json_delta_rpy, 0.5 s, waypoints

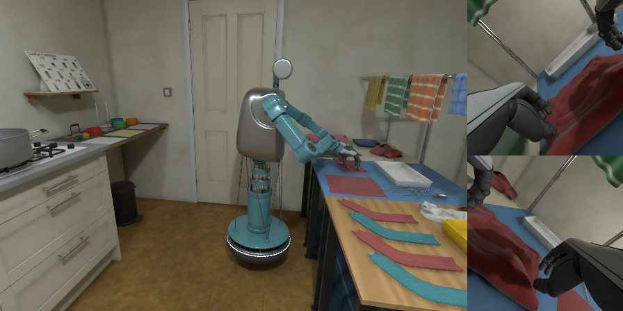R 556 -100 815, 27 1 -96, 96 4 27, 19, tips 15 30 124, 21 63 125, 4 64 125. L 547 106 812, 27 1 -96, -96 -4 -27, 19, tips 15 -30 124, 21 -64 125, 4 -63 125. Base. Camera 121 -1649 1322, -18 94 -29, 98 18 0

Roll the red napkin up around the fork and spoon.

{"right": {"position": {"x": -1.0, "y": 0.0, "z": -12.1}, "grip": 0.20, "thumb": {"thumb_x": 0.1, "thumb_y": -0.3, "thumb_z": -0.4}, "index": {"index_x": 0.0, "index_y": -0.1, "index_z": 0.0}, "middle": {"middle_x": -0.3, "middle_y": 0.3, "middle_z": 0.3}}, "left": {"position": {"x": -0.5, "y": -0.1, "z": -10.9}, "grip": 0.20, "thumb": {"thumb_x": -0.1, "thumb_y": 0.1, "thumb_z": 0.0}, "index": {"index_x": 0.0, "index_y": 0.1, "index_z": 0.0}, "middle": {"middle_x": 0.0, "middle_y": -0.1, "middle_z": 0.0}}, "base": {"forward": 0.1, "left": 0.0, "turn_left": 0.0}}
